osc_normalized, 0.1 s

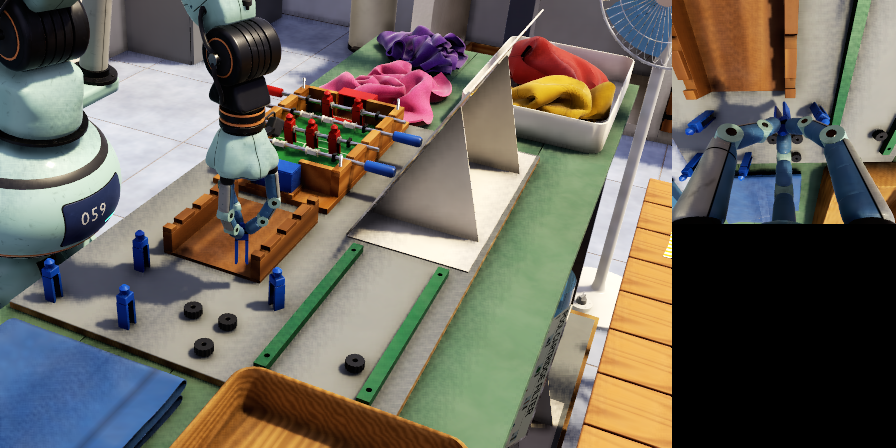R 392 -105 121, 1 0 -100, 86 -51 0, 8, tips 0 -13 146, 9 5 146, -10 6 146. Base. Camera 885 -962 726, -32 79 -52, 91 41 6

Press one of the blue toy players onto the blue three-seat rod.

[-0.010, 0.012, 0.060, 0.005, -0.011, 0.029, 1.00, 0.000, 0.000, 0.000, 0.000, 0.000, 0.000, 0.000, 0.000, 0.000, 0.000, 0.000, 0.000]
